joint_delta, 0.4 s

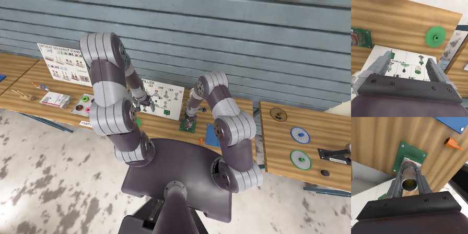R joints -30 52 22 95 -1 12 -93, 389 -1 882, 0 0 -100, -83 -55 0, 37. L joints 21 17 31 114 0 19 -21, 347 298 1017, 0 0 -100, 0 100 0, 94. Torso joints 831. Base. Camera 3 16 1686, 43 10 -90, 23 -97 0

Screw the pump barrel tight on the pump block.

R501498504497507502986490 B500500500
